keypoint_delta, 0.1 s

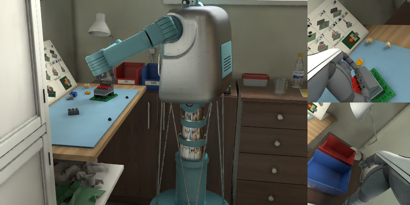R 134 272 2336, 0 100 0, -90 0 43, 96, tips 15 -12 123, 21 106 124, 4 106 125. L -245 476 1889, 3 99 10, 91 1 -42, 36, tips 16 -13 111, 15 -82 112, 6 -45 63. Base. Camera 557, 0 29 96, 100 0 0

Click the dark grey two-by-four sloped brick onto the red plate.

R500500500 L502512502486500499512501487t500494499i501506500m500500500 B500500500
